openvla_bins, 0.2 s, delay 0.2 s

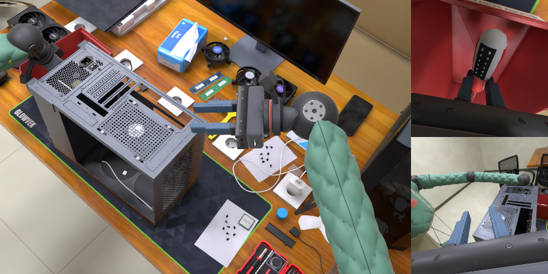R -13 -36 811, -98 1 18, 9 -84 53, 35. L -432 -198 1325, 17 26 95, -74 -60 29, 21. Camera 1139, 9 -52 -85

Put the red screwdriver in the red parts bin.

128 128 128 128 128 128 81 128 134 139 128 128 128 1
